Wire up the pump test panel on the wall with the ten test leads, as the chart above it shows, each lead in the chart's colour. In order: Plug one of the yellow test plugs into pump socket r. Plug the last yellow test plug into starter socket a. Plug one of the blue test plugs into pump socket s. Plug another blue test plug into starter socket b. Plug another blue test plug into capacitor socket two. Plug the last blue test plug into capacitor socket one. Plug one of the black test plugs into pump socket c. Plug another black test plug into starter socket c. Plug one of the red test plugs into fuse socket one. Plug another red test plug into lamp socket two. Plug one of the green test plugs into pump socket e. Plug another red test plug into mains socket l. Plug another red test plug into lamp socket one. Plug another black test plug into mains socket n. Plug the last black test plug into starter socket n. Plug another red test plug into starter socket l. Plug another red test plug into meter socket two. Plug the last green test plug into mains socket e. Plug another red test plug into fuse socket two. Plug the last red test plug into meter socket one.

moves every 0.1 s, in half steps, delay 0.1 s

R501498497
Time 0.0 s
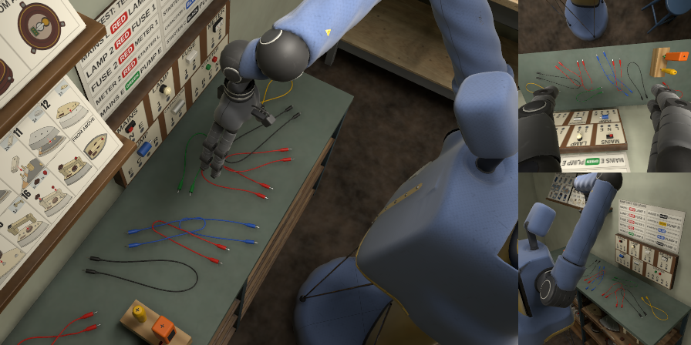C561 R505738400500600500439500421152t500408677i515590678m485590678e596642467

E509504
E533513
E567526
E601539
E625549
E634553
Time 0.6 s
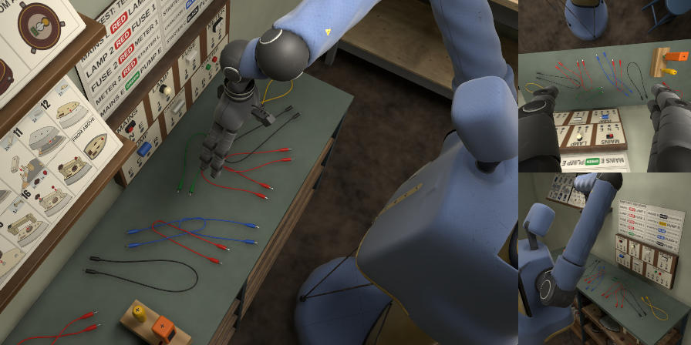C561 R505738400500600500439500421152t500408677i515590678m485590678e596642467

E628550
E607542
E573528
hold
hold
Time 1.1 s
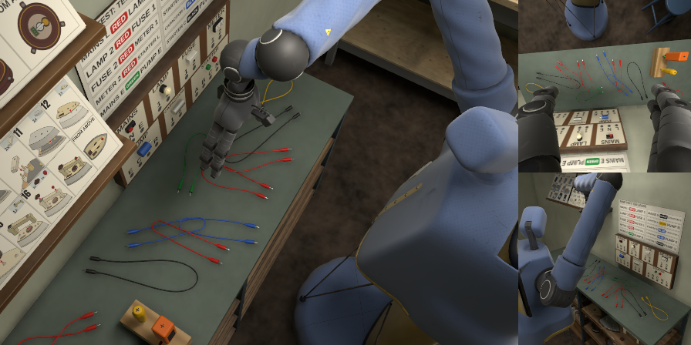C561 R505738400500600500439500421152t500408677i515590678m485590678e596642467

hold
hold
hold
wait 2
E492499
E472494
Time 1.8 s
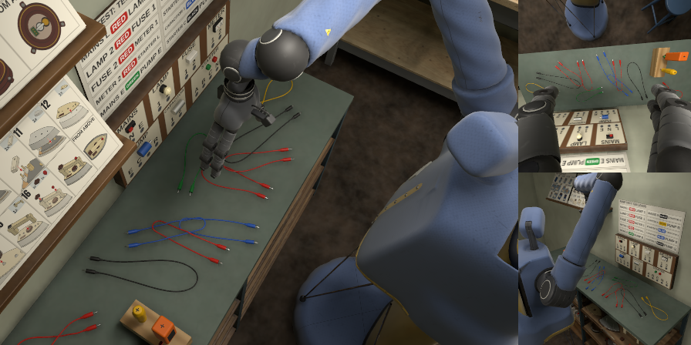C561 R505738400500600500439500421152t500408677i515590678m485590678e596642467

E442487
E409480
E380474
E358469
E345465
